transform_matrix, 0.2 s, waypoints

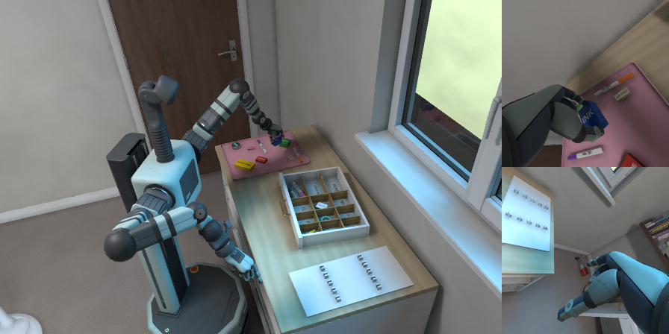R 440 -331 992, 1 0 -100, 97 -25 1, 61, tips 13 -11 103, 12 90 104, 5 37 62, -8 34 55. L 335 626 861, -1 0 -100, -61 -79 0, 29, tips 12 -11 104, 13 -68 105, 6 -37 53, -8 -36 47. Base. Camera 742 -1071 2025, -25 76 -60, 96 25 -9
right matrix: 0.249 0.968 0.008 0.440 0.968 -0.249 0.000 -0.331 0.002 0.007 -1.000 0.992; gripper: 0.061; thumb: 0.013 -0.011 0.103; index: 0.012 0.090 0.104; middle: 0.005 0.037 0.062; ring: -0.008 0.034 0.055
left matrix: 0.793 -0.610 -0.008 0.335 -0.610 -0.793 0.004 0.626 -0.009 0.001 -1.000 0.861; gripper: 0.029; thumb: 0.012 -0.011 0.104; index: 0.013 -0.068 0.105; middle: 0.006 -0.037 0.053; ring: -0.008 -0.036 0.047
base: 0.000 0.000 0.000

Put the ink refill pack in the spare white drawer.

right matrix: 0.249 0.968 0.007 0.440 0.968 -0.249 0.002 -0.331 0.004 0.006 -1.000 0.992; thumb: 0.013 -0.010 0.103; index: 0.013 0.089 0.104
left matrix: 0.742 -0.670 -0.009 0.379 -0.670 -0.742 0.005 0.597 -0.010 0.002 -1.000 0.861; gripper: 0.014; thumb: 0.013 -0.023 0.104; index: 0.013 -0.057 0.104
